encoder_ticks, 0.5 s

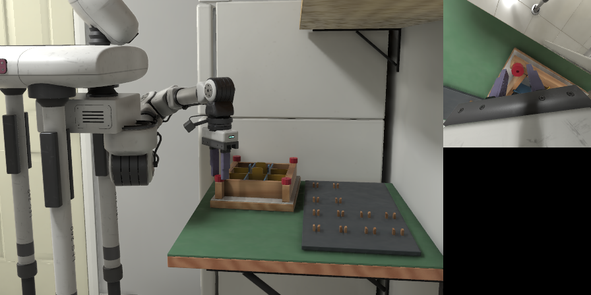R joints -101 103 54 143 53 99 90, 453 97 974, 0 0 -100, -65 76 0, 39. Torso joints 534. Base. Camera 654 -1289 1303, -14 97 -18, 99 14 -1
897,3226,2662,3671,2648,3179,3077,39,534,0,0,2048

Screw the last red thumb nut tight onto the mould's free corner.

906,3280,2566,3575,2555,3242,3092,39,534,0,0,2048
